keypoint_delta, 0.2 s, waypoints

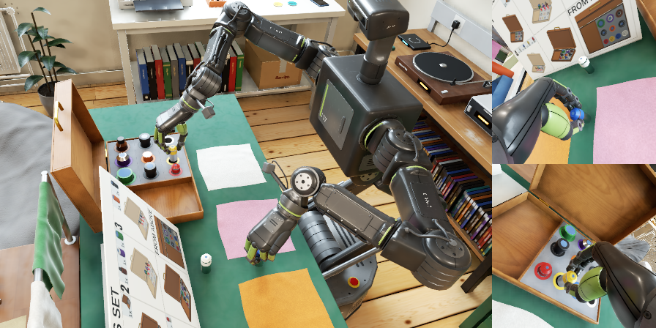R -153 779 864, 1 100 -3, -95 0 -30, 16, tips 15 30 124, 24 61 126, 6 61 125, -10 42 56, -22 42 51. L 95 808 538, -1 100 0, 74 0 67, 17, tips 14 -28 124, 23 -59 126, 6 -61 126, -10 -43 56, -22 -42 51. Base. Camera 1635, 5 69 72, 100 -8 0

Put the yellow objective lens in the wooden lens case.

R500502501483500493511500502t502516495i499490497m500495499r501500500l501500501 L500500500489500490511500510t501490497i499505498m500506497r500500500l501501501 B500500500
